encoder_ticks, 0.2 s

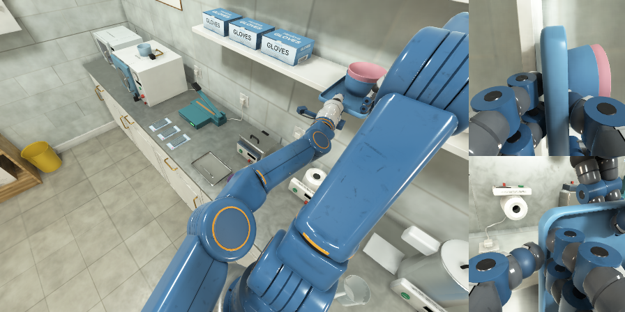R joints 80 10 -10 75 -154 -76 85, 133 -678 653, 40 0 -92, 92 0 40, 0, tips 0 -13 115, 16 7 118, -15 8 119. L joints -62 97 48 37 9 -18 115, 222 -651 629, 23 -97 -3, 0 -3 100, 0, tips 0 12 115, 15 -9 119, -15 -8 119. Torso joints 531. Camera 38 -53 1022, 48 -44 -76, -68 -73 0
2955,2161,1937,2897,292,1179,3011,0,0,-13,115,16,7,118,-15,8,119,1337,3151,2599,2465,2149,1846,3359,0,0,12,115,15,-9,119,-15,-8,119,531

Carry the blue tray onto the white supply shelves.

2957,2169,1937,2892,297,1180,3010,1,0,3,103,15,-4,110,-16,-8,109,1338,3186,2675,2431,2119,1854,3309,0,1,-4,102,14,3,111,-17,6,111,534
